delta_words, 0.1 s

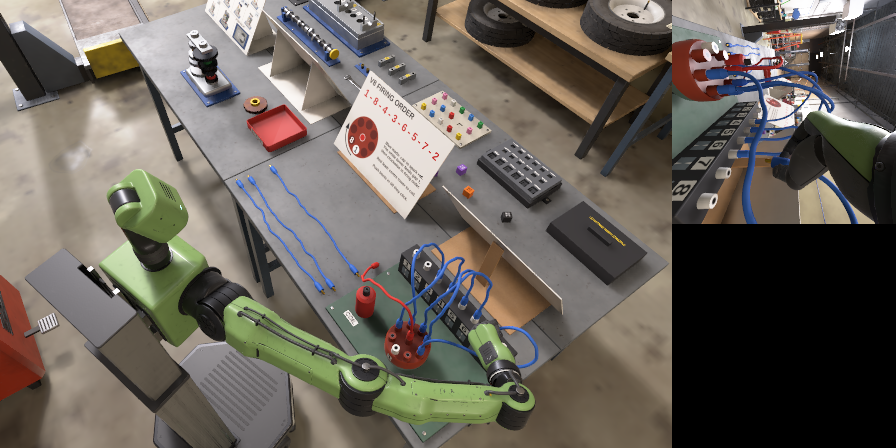R 363 1047 450, 51 60 61, -62 -24 75, 2, tips 17 36 123, 16 60 125, 7 45 63, -10 43 56. Base. Camera 2113, 0 81 58, 100 0 0

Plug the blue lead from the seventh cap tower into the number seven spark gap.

R right 5 down 3 away 5 tipnear 1 cw 1 close 2t504536480i508462479m500499501r500500500 B500500500
